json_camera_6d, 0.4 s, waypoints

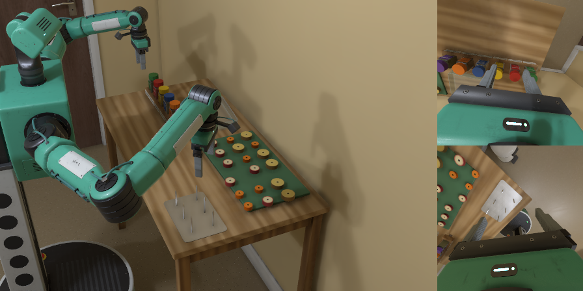R -40 47 1503, -1 83 55, -27 53 -80, 110. L -337 -356 2208, -2 83 55, -39 -51 76, 59. Base. Camera 1154, 1 -83 -55
{"right": {"position": [-0.040, 0.047, 1.503], "rotation": [0.963, 0.158, -0.218, -0.269, 0.531, -0.803], "gripper": 0.110}, "left": {"position": [-0.337, -0.356, 2.208], "rotation": [-0.922, 0.199, -0.333, -0.388, -0.514, 0.765], "gripper": 0.059}, "base": [0.000, 0.000, 0.000]}

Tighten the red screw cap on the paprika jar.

{"done": true}
